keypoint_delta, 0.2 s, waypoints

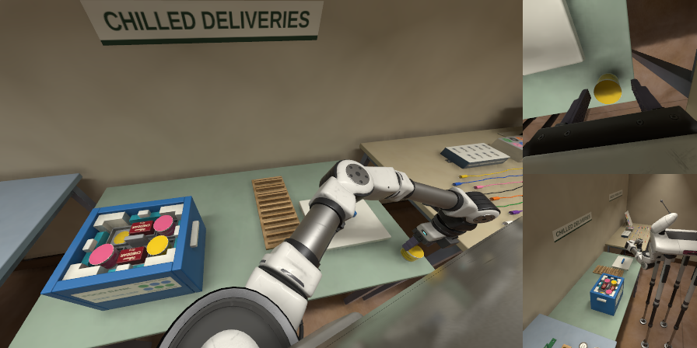R 540 595 263, -2 100 1, 98 2 18, 73. Base. Camera 659, 0 70 72, 100 0 0

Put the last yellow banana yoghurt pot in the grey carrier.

R498503495
